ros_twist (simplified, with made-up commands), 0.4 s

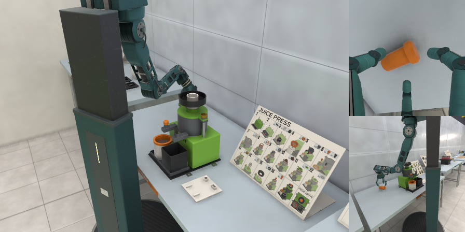R 509 -6 77, 0 0 -100, -42 91 0, 81, tips 0 -49 152, 42 24 153, -42 24 153. Base. Camera -806 -859 860, 71 52 -46, 58 -81 -2

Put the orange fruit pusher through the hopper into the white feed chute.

twist: {linear: {x: -0.001, y: 0.000, z: -0.083}, angular: {x: 0.00, y: 0.03, z: 0.00}}
gripper: {position: 0.081}
thumb: {thumb_x: 0.000, thumb_y: 0.000, thumb_z: 0.000}
index: {index_x: 0.000, index_y: 0.000, index_z: 0.000}
middle: {middle_x: 0.000, middle_y: 0.000, middle_z: 0.000}
cmd_vel: {linear: {x: 0.000, y: 0.000}, angular: {z: 0.000}}
